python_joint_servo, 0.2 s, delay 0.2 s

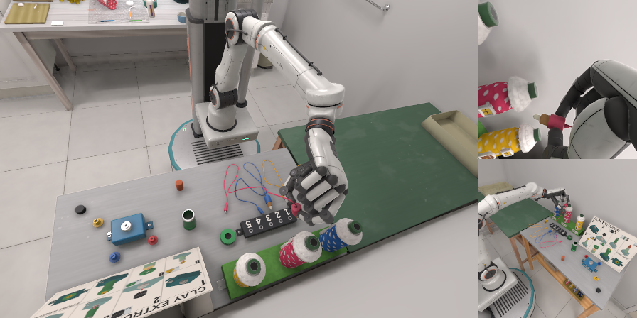R joints -10 7 87 -85 51 23, 755 -76 249, 31 -70 -64, 92 4 40, 6, tips 24 47 154, 25 85 156, 9 64 89, -14 61 79, -31 60 72. Torso joints 154. Base. Camera 860 -307 698, -50 30 -81, 34 93 13
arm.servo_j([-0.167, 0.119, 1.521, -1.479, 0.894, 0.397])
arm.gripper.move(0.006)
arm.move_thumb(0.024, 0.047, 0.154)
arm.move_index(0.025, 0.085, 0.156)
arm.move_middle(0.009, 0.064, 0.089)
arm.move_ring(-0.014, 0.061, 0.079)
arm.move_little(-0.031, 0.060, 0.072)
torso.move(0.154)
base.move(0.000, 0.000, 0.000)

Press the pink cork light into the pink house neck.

arm.servo_j([-0.133, 0.142, 1.449, -1.295, 0.717, 0.041])
arm.gripper.move(0.000)
arm.move_thumb(0.025, 0.056, 0.151)
arm.move_index(0.026, 0.077, 0.152)
arm.move_middle(0.009, 0.063, 0.090)
arm.move_ring(-0.014, 0.060, 0.080)
arm.move_little(-0.030, 0.059, 0.072)
